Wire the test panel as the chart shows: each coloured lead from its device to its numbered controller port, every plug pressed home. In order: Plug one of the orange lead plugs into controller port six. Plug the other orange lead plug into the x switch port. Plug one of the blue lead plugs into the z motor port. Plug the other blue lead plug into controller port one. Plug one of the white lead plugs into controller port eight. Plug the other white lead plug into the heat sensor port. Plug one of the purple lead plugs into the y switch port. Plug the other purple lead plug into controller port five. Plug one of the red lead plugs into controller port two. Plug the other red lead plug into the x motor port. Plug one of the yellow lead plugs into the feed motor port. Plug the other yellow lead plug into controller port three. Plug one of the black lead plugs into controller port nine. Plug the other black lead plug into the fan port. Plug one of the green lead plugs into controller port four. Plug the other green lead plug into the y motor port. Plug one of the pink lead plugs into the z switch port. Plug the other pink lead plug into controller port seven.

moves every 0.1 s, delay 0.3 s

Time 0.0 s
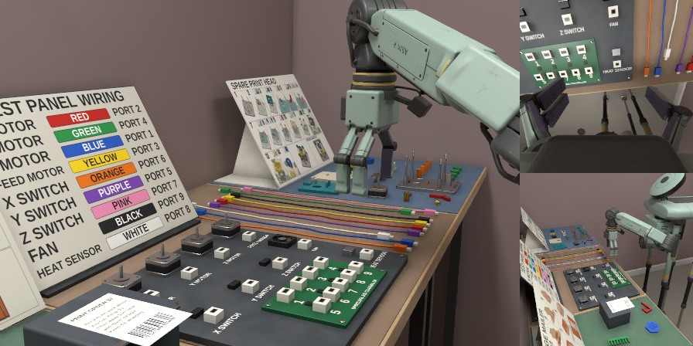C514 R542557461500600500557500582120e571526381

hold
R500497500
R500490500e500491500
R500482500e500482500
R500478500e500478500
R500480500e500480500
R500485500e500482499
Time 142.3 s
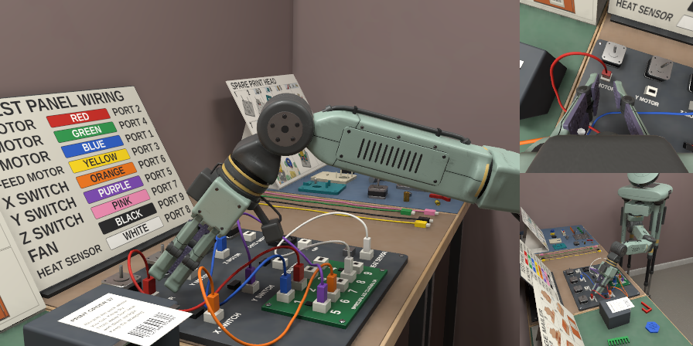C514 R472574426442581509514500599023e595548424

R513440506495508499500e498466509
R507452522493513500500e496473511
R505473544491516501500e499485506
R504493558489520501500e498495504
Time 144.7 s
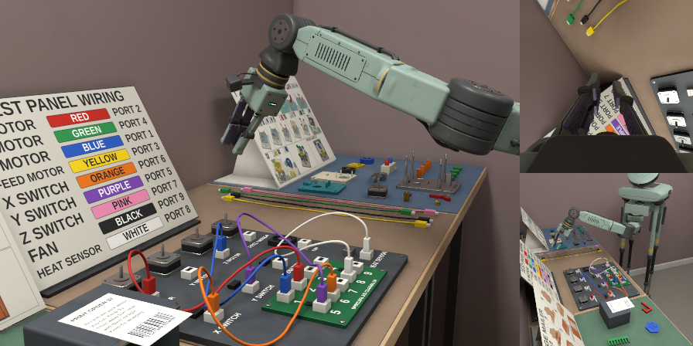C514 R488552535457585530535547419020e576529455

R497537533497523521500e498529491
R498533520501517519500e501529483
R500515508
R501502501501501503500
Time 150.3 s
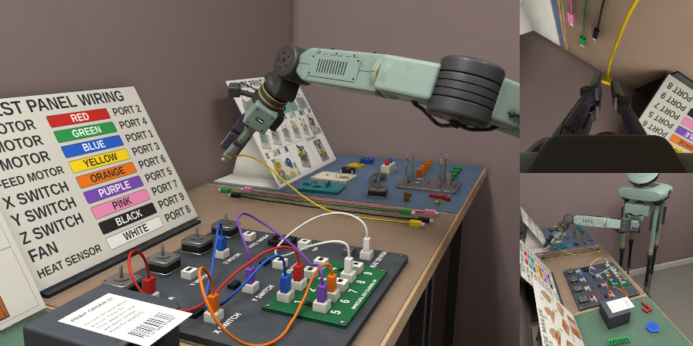C514 R485557553445575537495541409015e576521462

R506483477514469489500e504498492
R506486477515469490500e503502491
R506488477515470491500e504502490
R505490476515470492500e507497488
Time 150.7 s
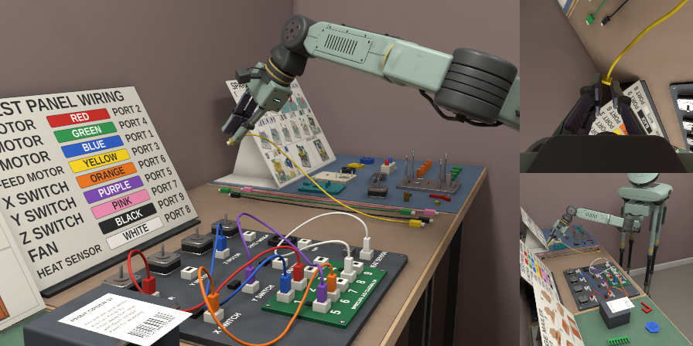C514 R488547543445579528543555429015e578519459

R505491475516469493500e509494486
R506494475516469493500e508497486
R506497474516470493500e504508486
R506499473516470494500e504510485
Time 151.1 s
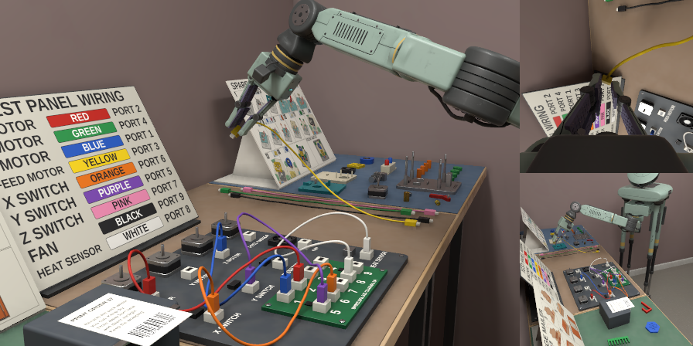C514 R491542532444580521575560471015e581518454

R505500473516470495500e508505484
R506500472517469496500e510502483
R506500470517470496500e512502481
R507501468518470496500e513502480
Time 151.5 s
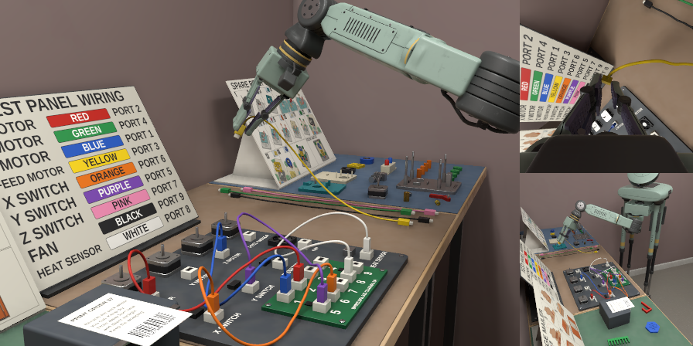C514 R493540521443581515582553522015e583520447

R508502465519470496500e515506477
R509509459519470497500e517512473
R508519458518472497500e519516471
R505537468518473497500e516524474
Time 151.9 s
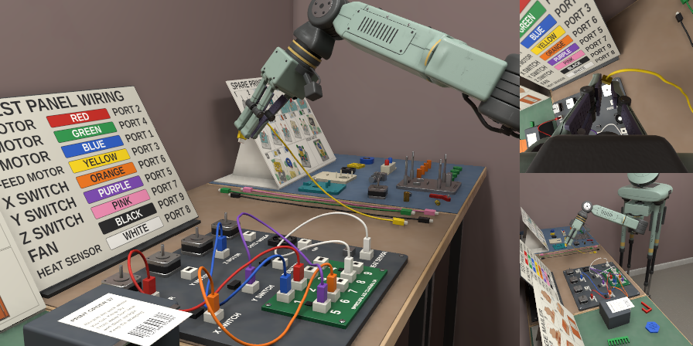C514 R496541507442581510562536569015e588521439

R504552481518475497500e510532480
R501554492512483498500e505532487
R500546498507491499500e503524492
R500533501e501517496
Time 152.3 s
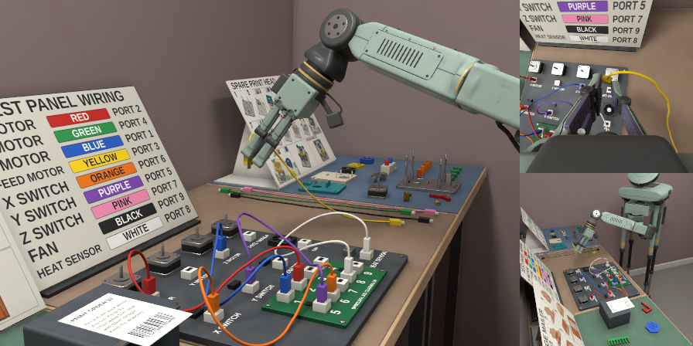C514 R499553491441581508527511596015e596528427

R501522501
R501515500
R500508499
hold
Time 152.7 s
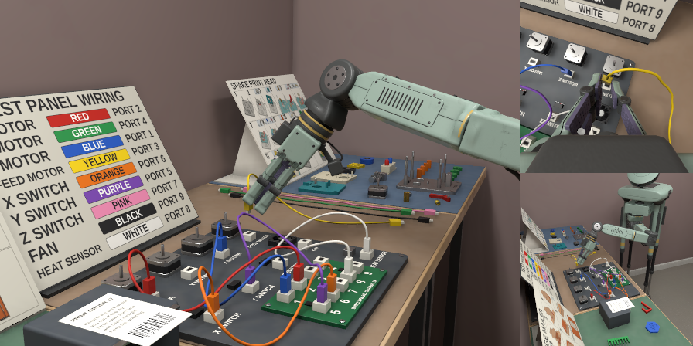C514 R499571491441581508515501599015e598540423

R500501500
hold
hold
hold
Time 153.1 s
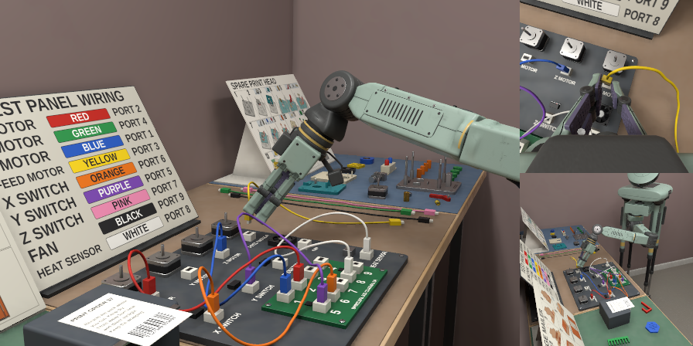C514 R500574490441581508516501599015e598542422

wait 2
R500504501501498500500
R500507501501497500500
R500508501501498500500
R500507501
R500506500
R500505500
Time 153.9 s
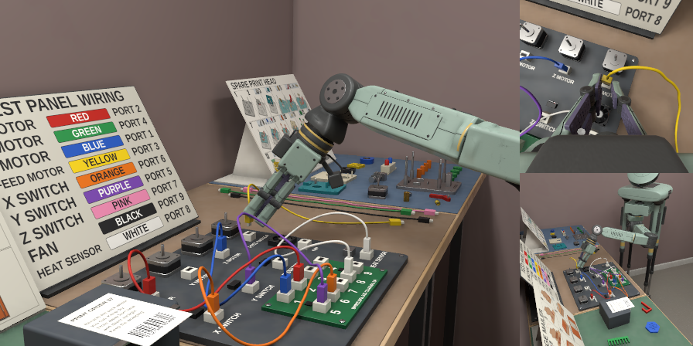C514 R500576491441581508513500599015e598543422

R500505500
R500505500
R499507500
R499509500
